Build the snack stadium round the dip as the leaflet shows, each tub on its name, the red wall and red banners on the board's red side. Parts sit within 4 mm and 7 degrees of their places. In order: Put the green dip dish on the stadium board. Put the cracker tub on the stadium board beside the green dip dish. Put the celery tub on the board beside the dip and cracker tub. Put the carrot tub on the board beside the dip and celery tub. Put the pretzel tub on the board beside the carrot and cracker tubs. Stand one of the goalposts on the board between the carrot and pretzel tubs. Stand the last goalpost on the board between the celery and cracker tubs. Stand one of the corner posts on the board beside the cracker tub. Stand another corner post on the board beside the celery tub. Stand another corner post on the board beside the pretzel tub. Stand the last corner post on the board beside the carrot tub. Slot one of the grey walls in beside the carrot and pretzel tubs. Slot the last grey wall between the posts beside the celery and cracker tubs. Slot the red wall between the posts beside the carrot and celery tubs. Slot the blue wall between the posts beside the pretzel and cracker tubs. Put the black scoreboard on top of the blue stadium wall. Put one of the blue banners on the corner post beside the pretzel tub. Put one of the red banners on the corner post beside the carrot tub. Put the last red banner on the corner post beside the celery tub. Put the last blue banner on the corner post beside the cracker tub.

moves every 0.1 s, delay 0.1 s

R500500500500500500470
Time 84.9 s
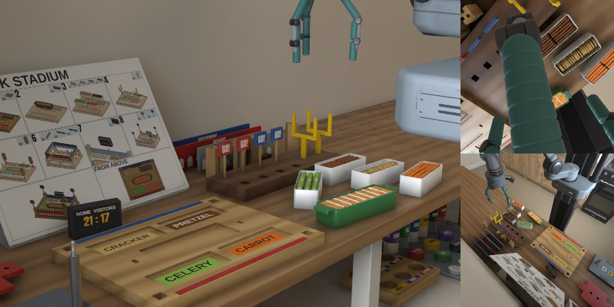C516 R545547614500600501571500571128e568447565

R502504494500499500500
R504511484500497500500
R507519471500494500500
R509526460500492500500
R510529455500491500500
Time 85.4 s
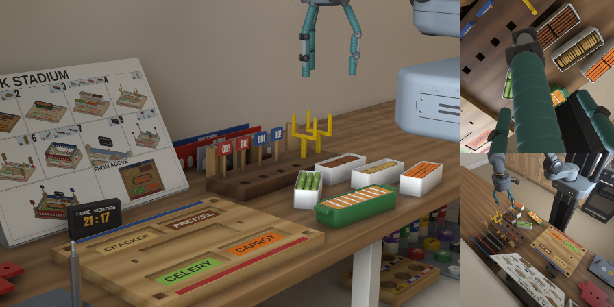C516 R548554605500600501566499575100e568445562

R511530454500491500500
R512530455499491499500
R512530454499491499500
R509525463499493500500
R506516476500496500500
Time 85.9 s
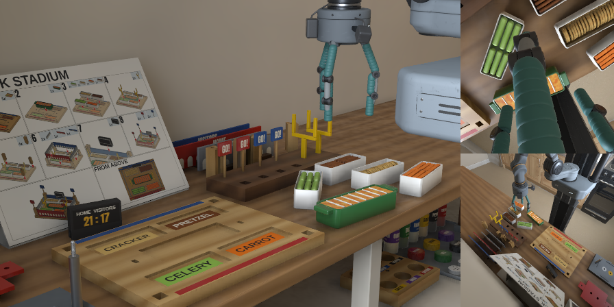C516 R553570580500600501552499585098e566443557

R504510486500497500500
R503508489499498500500e502504505
R503509489499498499500e507506504
R505509488499497500500e507507502
R505509487500497501500e504506499
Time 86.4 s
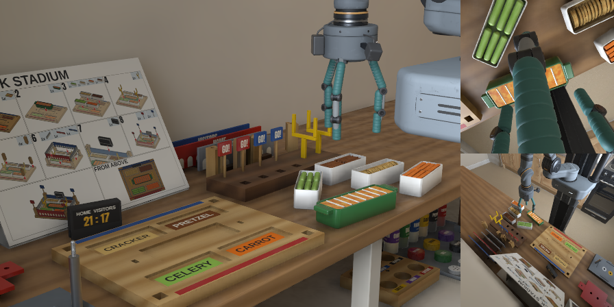C516 R555576572501600501547499588098e565445559

R504510485500497500500e500508498
R504515481500496500500e499512496
R505518478500496500500e500516491
R507520476499496500500
R507524474499495500500
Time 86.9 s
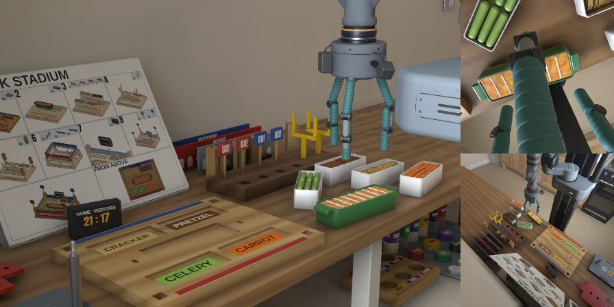C516 R558585561501600501541499591098e566453555

R506528474500495501500
R506525479500496501500
R505520488499497501500
R501514496
hold
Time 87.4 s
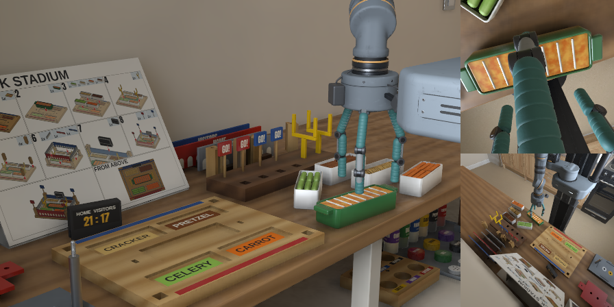C516 R560596552500600501535499594098e569464548

hold
hold
hold
hold
hold
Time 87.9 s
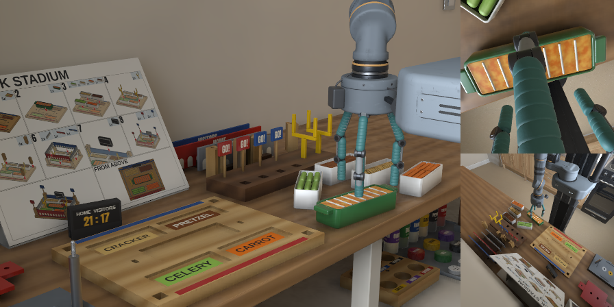C516 R560596552500600500535500594098e569465548

hold
R499501500
R498508500
R497515499
R498518499
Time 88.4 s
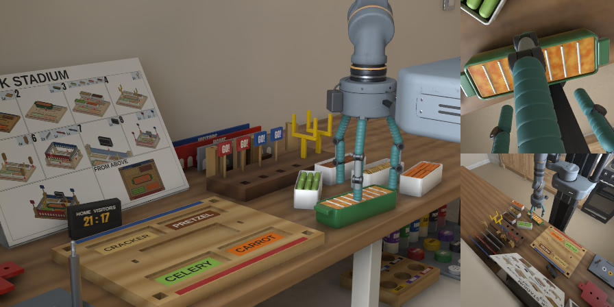C516 R560600552500600500535500594098e568468548

R499519499
R500517499
R500513500
R500507500
hold
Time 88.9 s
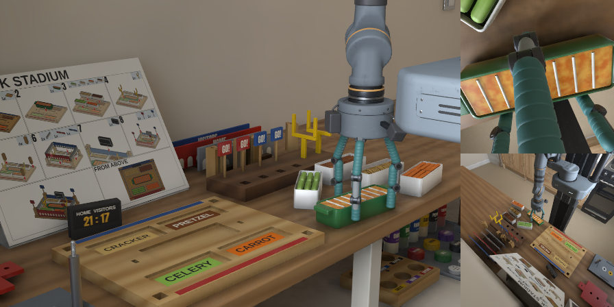C516 R559608552500600500535499594098e567475548

hold
hold
R500500500500500500479
hold
hold
hold
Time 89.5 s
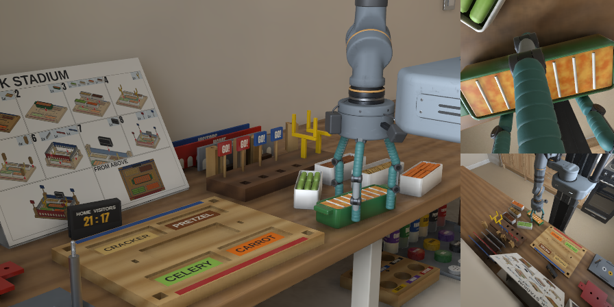C516 R559608552500600500535500594089e568476548

hold
hold
hold
hold
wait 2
R499490500
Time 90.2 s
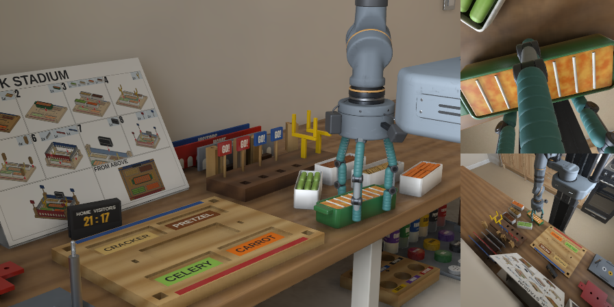C516 R559608552500600500535500594081e568476548

R495480498
R483477492
R470478484501499500500
R460483478501498500500
R456490475500498500500e468493480
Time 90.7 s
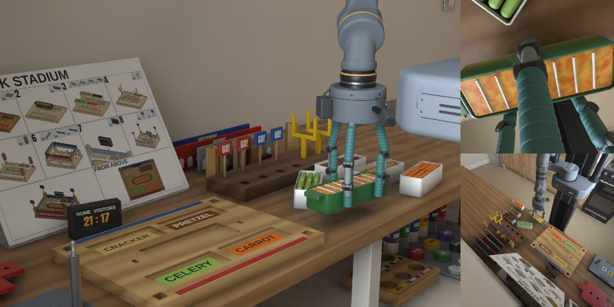C516 R550598547500600501534499594081e559466542

R455494475500498500500e470500479
R455495475
R455495475500498501500
R455494475500498501500
R455494475500498501500
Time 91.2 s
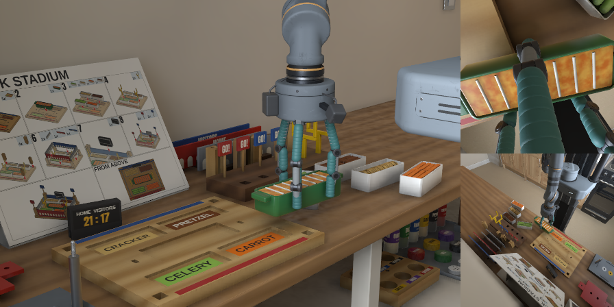C516 R526595533501600501531499595081e544466531

R455495475500498501500
R455495475500498501500
R455495475500498501500
R455496475500498501500
R456498476
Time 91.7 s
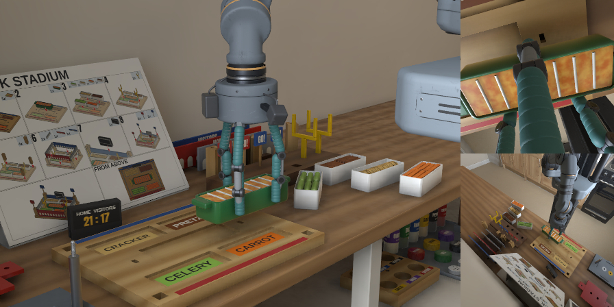C516 R501593519501600501528499596081e530470521

R461503479500498501500
R470508483
R482511490
R493511497
R499506500
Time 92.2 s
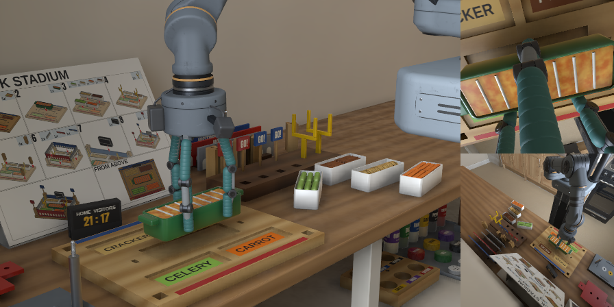C516 R485596510501600501526499597081e521477516

hold
R501499500
hold
R500499500
hold
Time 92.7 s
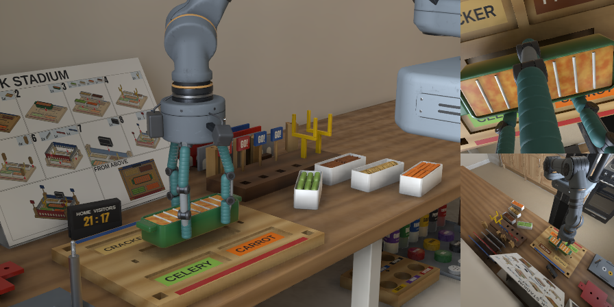C516 R485598510500600500526499597081e520478516

R500499500
R500501500
R500503499
R500504499
R500504499499499501500
R500504500
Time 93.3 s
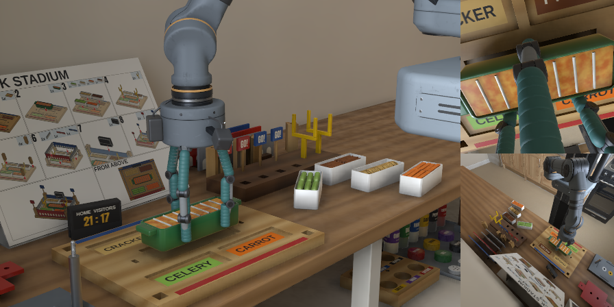C516 R484600510500600500526500597081e519480516

R501504500
R500504500500500500500
R500504500
R500504500
R500502500
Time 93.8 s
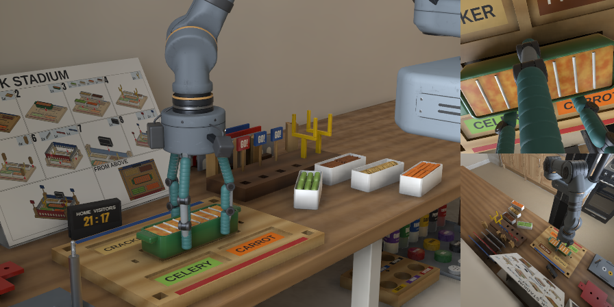C516 R484603510500600499525501597081e519482516

R500500500
hold
hold
R500501500499500500516
hold
hold
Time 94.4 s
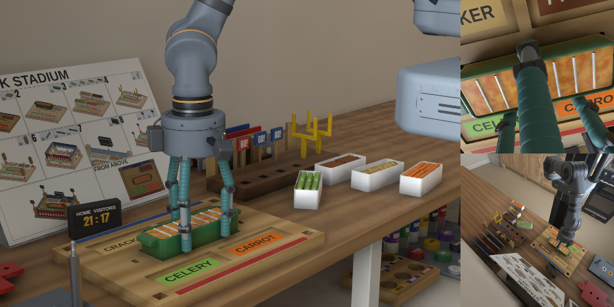C516 R484604510500600499525500597084e518482516

hold
hold
hold
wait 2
R500487500
R501473501500500500487
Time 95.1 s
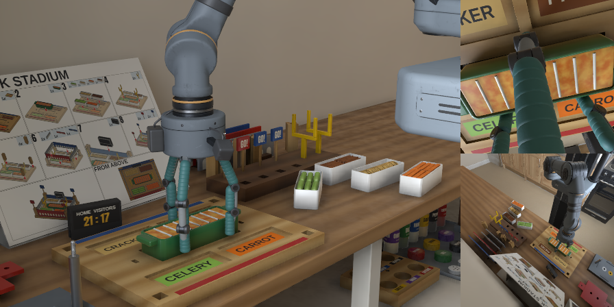C516 R485604510500600499525501597097e519481516

R505464505e517474506
R512464511
R523475522
R533490532
R539498537
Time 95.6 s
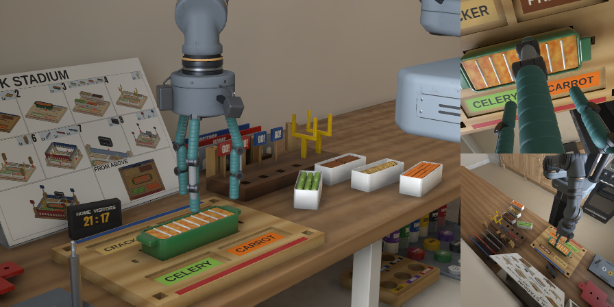C516 R490588515499600499525501597084e528469521

R541500539500501499500
R541500539
R541500538501501499500
R540500538
R540500538
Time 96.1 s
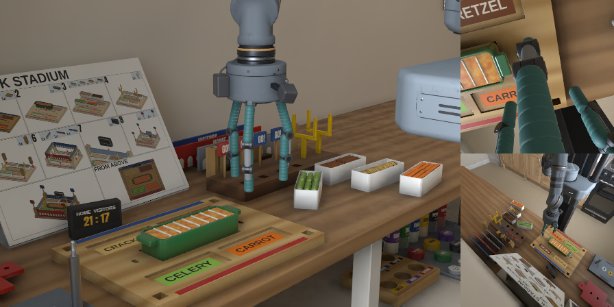C516 R512588536500600499526501596084e542463534

R541500538
R541500538500501500500e531497526
R541500539
R541500538
R540500538501501499500
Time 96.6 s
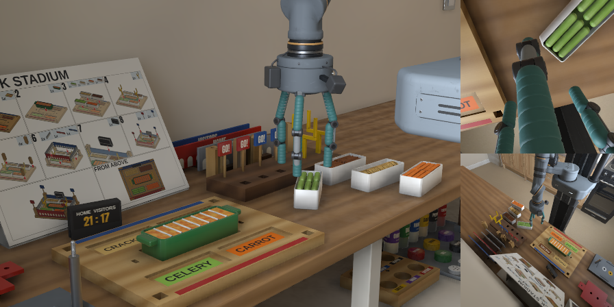C516 R534588557499600499527501596084e558461549

R540501539
R540500539
R541500539
R541500538501501500500
R540500538
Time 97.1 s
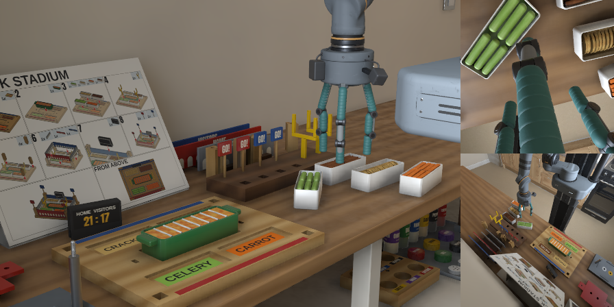C516 R556588579500600500528500596084e574460563

R539501538
R537503535
R529513528e522514516
R519522519501501500500
R509523509
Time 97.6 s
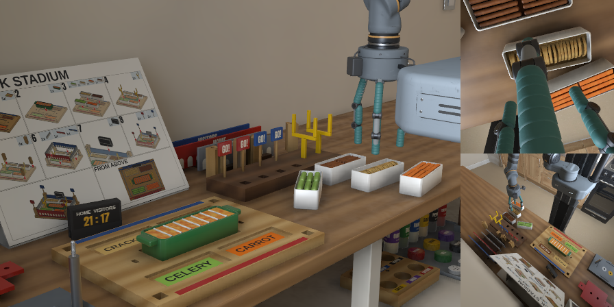C516 R577590598500600500529500596084e590464575

R502518503
R499510500
hold
hold
hold
